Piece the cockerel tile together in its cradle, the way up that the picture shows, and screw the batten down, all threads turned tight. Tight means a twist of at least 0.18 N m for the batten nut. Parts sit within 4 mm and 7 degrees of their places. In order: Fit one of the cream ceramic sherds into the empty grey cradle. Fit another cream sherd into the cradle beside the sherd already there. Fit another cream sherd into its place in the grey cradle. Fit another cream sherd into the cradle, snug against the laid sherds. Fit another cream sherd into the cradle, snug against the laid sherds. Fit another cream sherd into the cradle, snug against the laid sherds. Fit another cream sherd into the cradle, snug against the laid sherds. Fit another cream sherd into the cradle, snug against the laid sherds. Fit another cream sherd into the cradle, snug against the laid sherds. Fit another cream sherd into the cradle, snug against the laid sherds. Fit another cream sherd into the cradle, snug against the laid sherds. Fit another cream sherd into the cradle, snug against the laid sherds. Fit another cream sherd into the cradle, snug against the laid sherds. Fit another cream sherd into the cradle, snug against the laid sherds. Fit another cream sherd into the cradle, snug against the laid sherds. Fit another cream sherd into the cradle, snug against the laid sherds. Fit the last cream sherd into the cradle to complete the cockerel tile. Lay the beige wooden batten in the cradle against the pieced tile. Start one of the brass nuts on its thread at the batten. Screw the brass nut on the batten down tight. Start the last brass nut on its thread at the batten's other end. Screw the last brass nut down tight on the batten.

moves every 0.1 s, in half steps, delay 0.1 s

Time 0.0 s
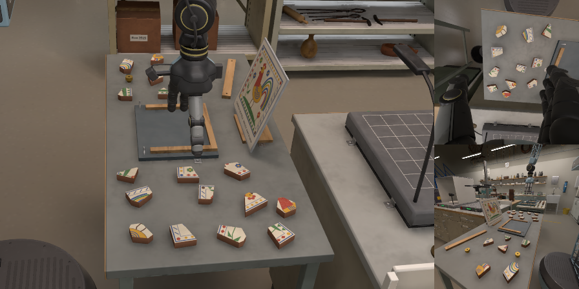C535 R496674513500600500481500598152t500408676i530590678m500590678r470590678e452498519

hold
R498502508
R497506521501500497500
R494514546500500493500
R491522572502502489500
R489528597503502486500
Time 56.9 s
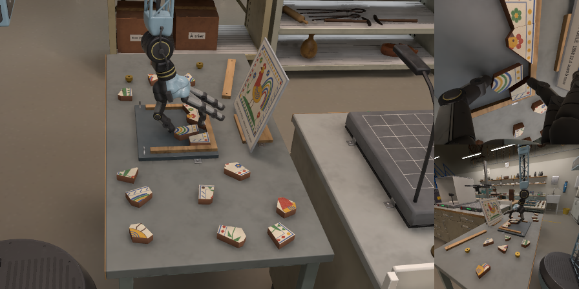C535 R491740612531595499595469497075t500456676i530626655m500554678r470626655e463558622

hold
hold
hold
hold
R512500500
R521500499
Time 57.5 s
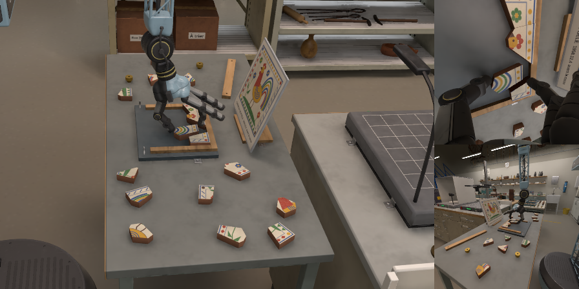C535 R492740612531595499595469497075t500456676i530626655m500554678r470626655e463559622

R528500499
R532500498
R528500499
R518500498t500501500
hold
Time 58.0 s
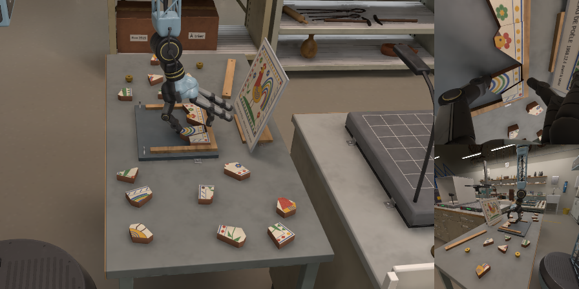C535 R499740612531595499595469497076t500455676i530626655m500554678r470626655e465559619

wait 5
Rt500499500
hold
hold
R496486500i500498502m500496500r500498502
R491474508501498502500m500493500
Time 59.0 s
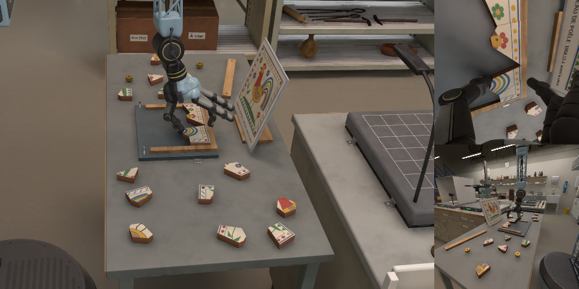C535 R499740612531595499595469497075t500455676i530626655m500554678r470626655e465558619

R488462534499492510500m500495500
R488460562499486520500m500495500
R492468595500478522500m500495500
R496482616497470518500m500499500
R494494625497468514500t500504499i500498502m500493499r500499501
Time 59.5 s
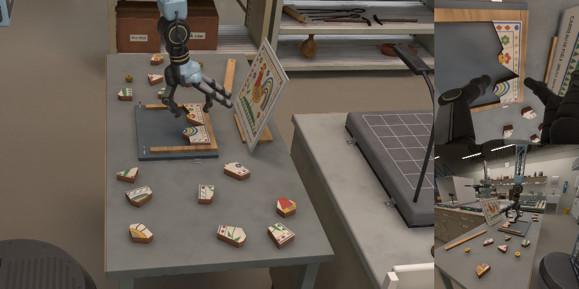C535 R496731628519598502598481510068t500455676i530625657m500546678r470625657e460549624

R494498627498468508500t500499500i500501500m500498500r500500499
R493500626500470507500t500499500
R494498625499470506500r500501499
R496498626499470506500
R494500627499468506500
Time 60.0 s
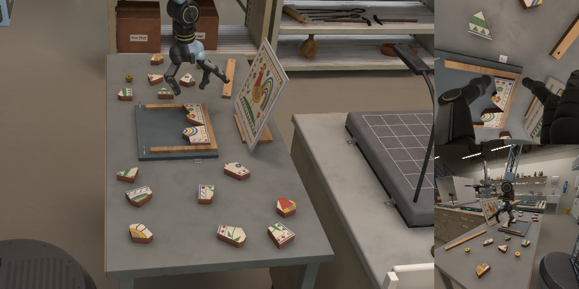C535 R495730663510599503592489539065t500455676i530624657m500544678r470625656e450555637

R494502625499468506500
R496506619498470504500
R494520606498474504500
R496534586499480503500
R500534555501488502500
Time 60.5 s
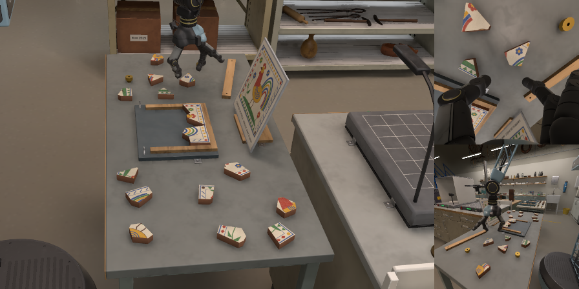C535 R493734694504600502578496563065t500455676i530624657m500544678r470625657e444572645

R499524529501492502500
R499512513
hold
hold
hold
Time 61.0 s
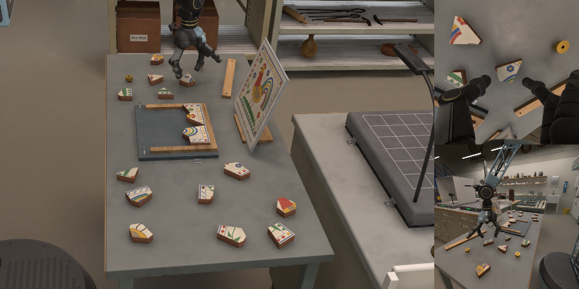C535 R493738701503600502575497567065t500455676i530624657m500544678r470625657e444577646

hold
hold
hold
R500508500
R499518503
R498530504
